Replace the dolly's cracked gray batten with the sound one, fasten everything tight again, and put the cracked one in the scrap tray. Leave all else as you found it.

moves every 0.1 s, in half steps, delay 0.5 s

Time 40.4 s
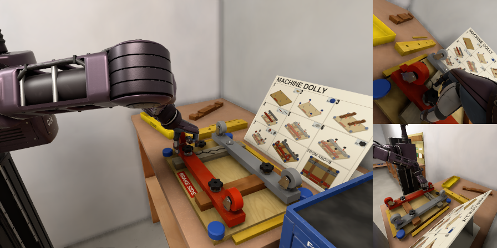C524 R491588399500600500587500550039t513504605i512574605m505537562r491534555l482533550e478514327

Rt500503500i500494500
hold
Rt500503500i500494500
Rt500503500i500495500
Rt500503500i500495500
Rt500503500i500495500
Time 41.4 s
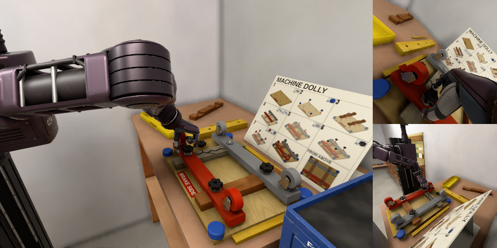C524 R492588399500600500587500550032t513507605i513567605m505537562r491534555l482533550e478514326

R496500501t500505500i500501500
Rt500505500
Rt500505500
Rt500503499i500495499
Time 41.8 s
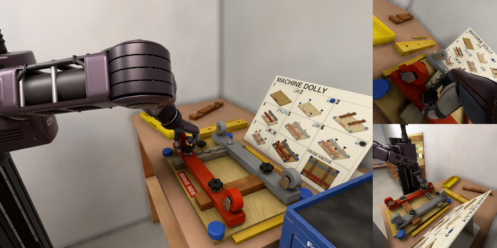C524 R492588399500600500587500550027t513510605i513562605m505537562r491534555l482533550e478514326

Rt500507498i501489498m500499499r500500499l501500499
Rt501512497i502485497m500500497r500500497l501500498
R499498503500476500500t501513497
R498500501500434500500t501514497m500500497l501500498
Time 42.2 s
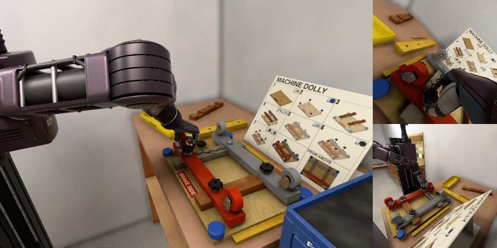C524 R492588399500600500587500550021t513516605i513563606m505537562r491534555l482533550e478514327

R498496501500422500500m500500497r500500498l501500498
R498490501502448499500r500500498e491488473
R499490503500480500500i501486497m500500497r500500498l500500498e496494484
hold
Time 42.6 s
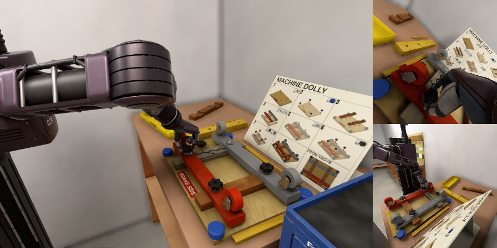C524 R492588399500600500586500550019t513517604i513561605m505537560r491534553l482533548e478514327

R498496501t502513497m500500498r500500498l500500498
hold
Rm500501498r500501498l500501499
R498498501
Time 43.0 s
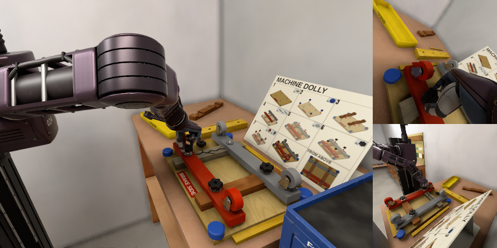C524 R492588399500600500562500579019t512518604i513561605m505537557r491534551l483533546e477512321

R503486497500504500500
R512474487500510500500
R532470466500516500500
R553478444500520500500i502487497r500501499l500501499
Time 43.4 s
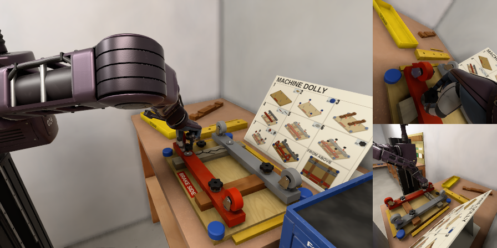C524 R492587399500600500560500580019t513517604i512561605m505537554r492534549l482533544e477512320

R570490427500524500500e481512441
R578496420499524498500
R583500415499526498500
R583498415499526498500e481522452
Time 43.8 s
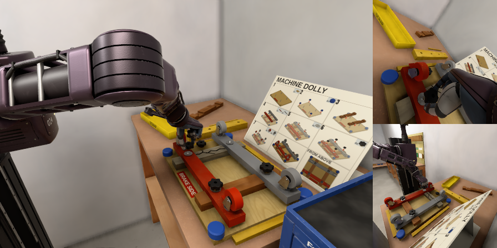C524 R493585398500600500562500578019t513517604i512561605m505538553r492534548l482534544e476511319

R582498414500526500500
R579500412500524500500
R578500409499524498500
R571498409499526498500
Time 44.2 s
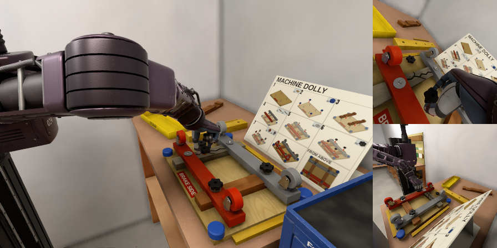C524 R507582384500600500574500567019t513517604i513561605m505538553r492535547l482535543e473511309

R561498405499526498500
R550504405500524500500e484504476
R535522421499518498500
R523542445499512498500
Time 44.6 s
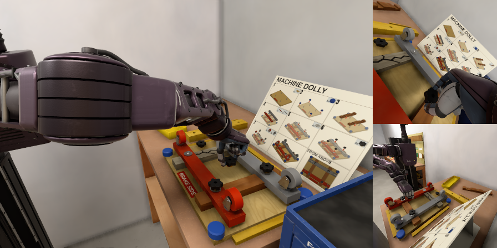C524 R522582367499600500584500554019t513517604i513561605m505538553r492535547l482535543e469515301

R510564472e501540497
R502574488
R499564498
R498544501
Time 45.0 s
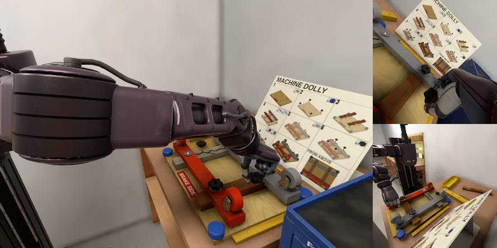C524 R534583349500600501592500540019t513517604i513561605m505538553r492535547l482535543e466516296

R497522503
hold
hold
hold
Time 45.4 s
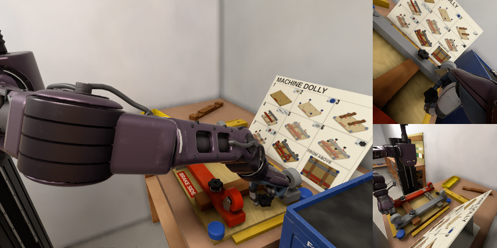C524 R536595343500600500593500537019t513517604i513561605m505538553r492535547l482535543e466522296

R498498501t501507499i501493499
R498496501t500499500i500499500
R498494501t500498500i500502500
R498490501500502500500t500496500i500504500
R498480501500504500500t500490500i500511500m500499502r500500501l500500501
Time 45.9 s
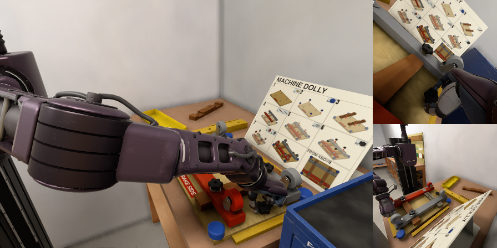C524 R536599344500600500593500537019t513517604i513561605m505538553r492535547l482535543e467525297

R496464501500506500500t500489500i500512500m500500505l501498502
R497442503500510500500m500500505r500499505l500498504
R495426509500512500500i500503500m500500505r500499504l500499503
R490430523500514500500t500499500m500499504
R483446543498516501500m500499504r500500502l501500501
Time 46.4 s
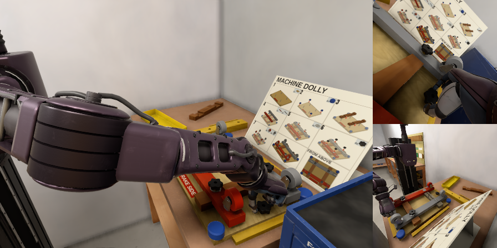C524 R536598344500600500593500537023t513515604i513562605m505538553r492535547l482535543e467525297

R479470571498518501500l501500501e519480531
R481486587500518500500r500500502l500500501e531484552
R501498584500516500500r500500502l500500501
R522500571500514500500l500500501
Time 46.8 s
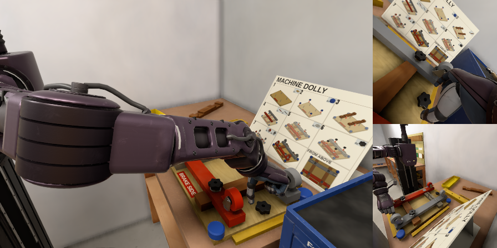C524 R536589344500600500595500531039t513504604i513575605m505537558r492534551l482533546e466521295

R532506548500510500500l500500501
R526510528500506500500r500500501l500500501
R515508511500504500500l500500501
hold
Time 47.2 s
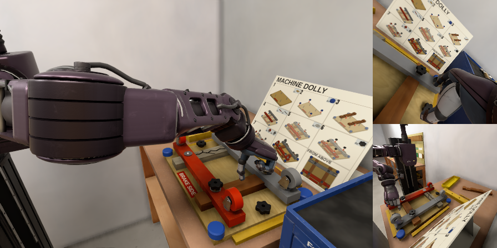C524 R533582355500600500598500520039t513504604i513574606m505536562r492534553l482533548e469517300

hold
hold
hold
hold
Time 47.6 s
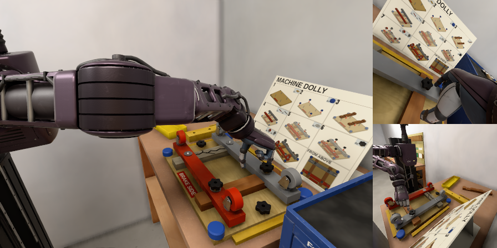C524 R538583365500600500599500513039t513504604i513574606m505536562r492534555l482533549e474518311

hold
R486504493
R474510484
R471518481
R477522485
R488524496
R498522505
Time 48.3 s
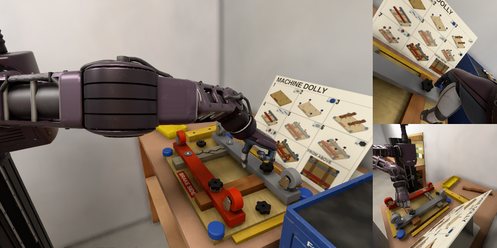C524 R539584365500600500599500512039t513504604i513574606m505536562r492534555l482533549e475518312

R514512509499500498500
R527504509
R532498511e512496530
R529498519e513498533
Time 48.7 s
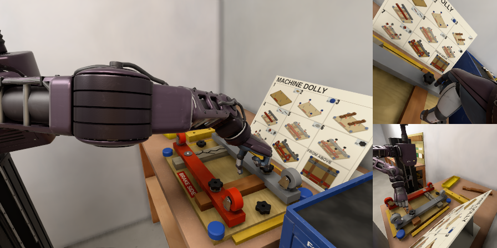C524 R535586363500600500599500512039t513504604i513574606m505536562r492534555l482533549e473520308

R524498527i501504499
R517498536i501505499
R504498543
R489496548
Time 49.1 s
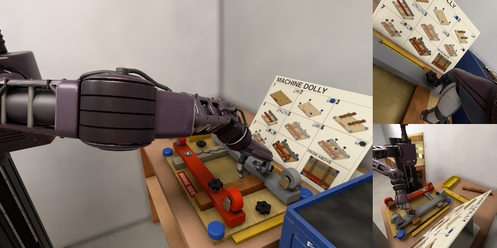C524 R537590363500600500599500512037t513504604i512572606m505536562r492534555l482533549e474522310

R466496539i502498501
R448498525i502496501
R439500488i501495501
R449502454i500495501e482494443
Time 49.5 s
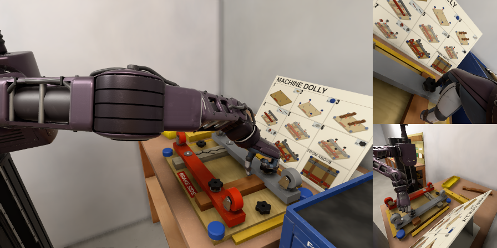C524 R542590366500600500599500511039t513504604i511576605m505536562r492534555l482533549e476522316

R495502433i499497500e483496451
R541502436i499499500e491498478
R568500486i498502499e512506530
R563500539i498508499
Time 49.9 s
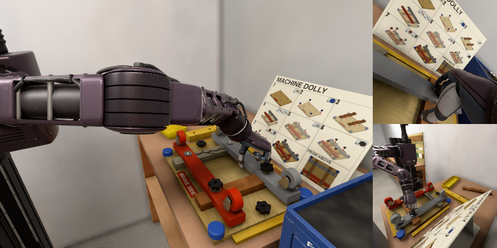C524 R537589374500600500599500512041t513504604i514579605m505536562r492534555l482533549e477521319

R516500578i498506499
R459498576i500505500
R427496523i502499501
R433496462i502494502
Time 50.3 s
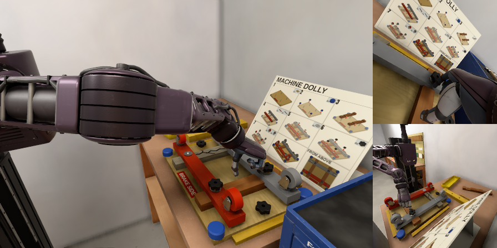C524 R534590365501600500599499512035t513504604i514567606m505536562r492534555l482533549e474521310

R486498426i501494501e478492440
R538500427i498494500
R570500481i498500500
R565500539i498505499
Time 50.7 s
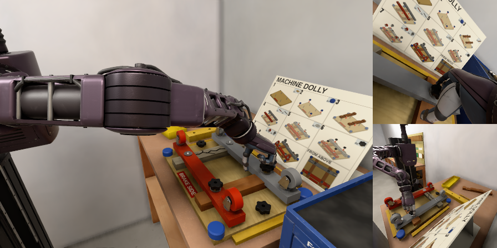C524 R540590373500600500599500512042t513504604i511582604m505536562r492534555l482533549e477521319

R513500577i499504499
R459498576i501504500
R429496522e494490481
R433496462i502492501e482488443
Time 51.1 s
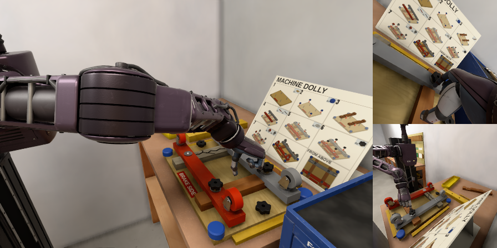C524 R534589365501600500599499513036t513504604i514568606m505536562r492534555l482533549e474520310

R486498426i501494501e478490440
R538500429i499495500
R569500483i498500500
R564500541i498505499
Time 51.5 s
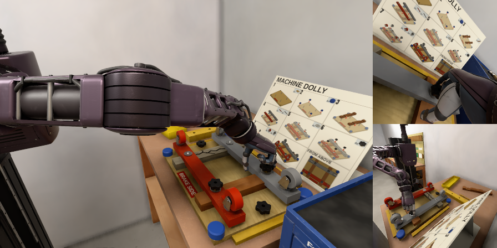C524 R540590373500600500599500512042t513504604i511582604m505536562r492534555l482533549e477521319

R513500577i499505500
R459498576i501504500
R427498523i503498501e494490479
R433496462i502493501e481488441
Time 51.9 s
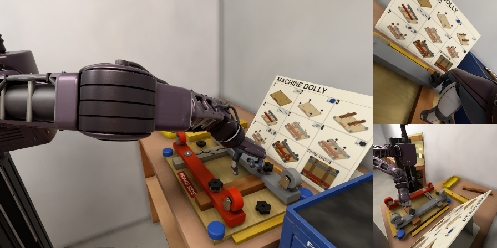C524 R534589364501600500599499512036t513504604i514568606m505536562r492534555l482533549e474520311

R486496426i501495500e477490438
R538500429i499497500
R569502483i498501500
R569502537i498506500
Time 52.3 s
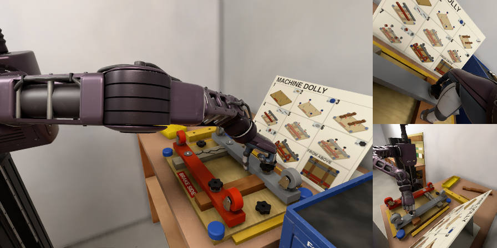C524 R541590371500600500599500512041t513504604i510580604m505536562r492534555l482533549e477521320

R545500553i499505500
hold
R501496508
hold
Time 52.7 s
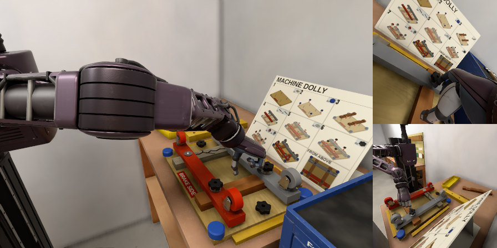C524 R534589364501600500599499512035t513504604i514568605m505536562r492534555l482533549e474519311

Ri500499500
hold
hold
hold
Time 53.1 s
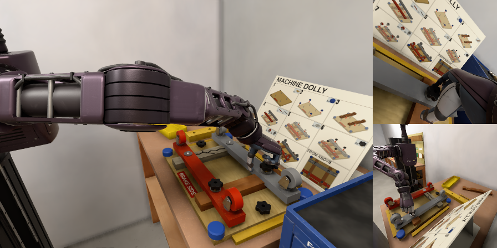C524 R544589370500600500599500512039t513504604i512575606m505536562r492534555l482533549e477521320

hold
R467498526
R439500542
R423498513e490484470
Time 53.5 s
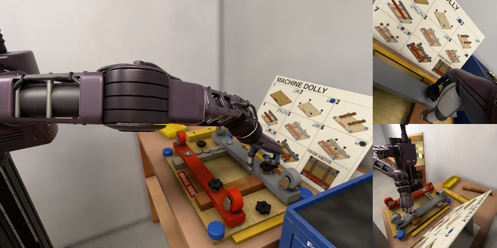C524 R544589370500600500599500512039t513504604i512575606m505536562r492534555l482533549e477521320

R435498461
R484496429i500495500
R536500429501502502500
R569500483
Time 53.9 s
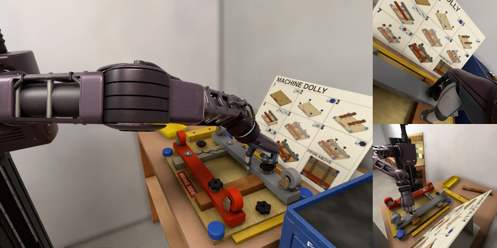C524 R541589372500600500599500512041t513504604i512578605m505536562r492534555l482533549e477521320

R563502539i499506499
R513500577i500505499e521502565
R459498575i502504500e508488531
R429496522
